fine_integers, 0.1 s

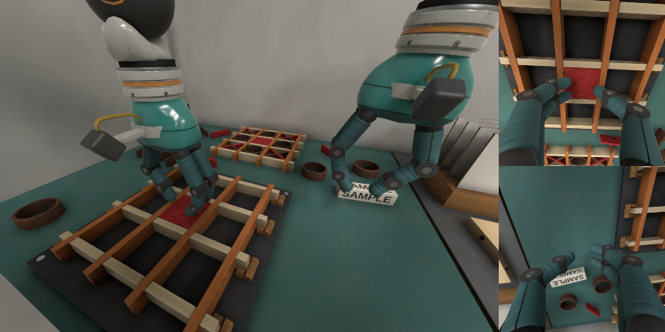R 419 -103 919, 2 9 -100, 25 96 9, 20, tips 0 -19 145, 12 18 147, -12 18 147. L 388 153 879, 1 0 -100, 25 97 0, 33, tips 0 27 146, 12 -24 147, -12 -24 147. Base. Head 10 30. Camera 197 15 1058, 85 15 -50, 17 -99 0
41874,-10316,91945,3931,31051,1442,1989,0,-1903,14531,1151,1796,14674,-1151,1796,14674,38842,15269,87943,3971,31108,-55,3306,0,2657,14554,1152,-2357,14738,-1151,-2361,14713,0,0,0,1704,5249

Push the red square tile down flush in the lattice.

41903,-10326,92043,3926,31032,1449,1948,0,-1910,14527,1151,1808,14670,-1151,1809,14669,41349,16877,90037,4167,31037,-31,2903,0,2700,14555,1151,-1892,14676,-1152,-1902,14669,6,16,1,1704,5245
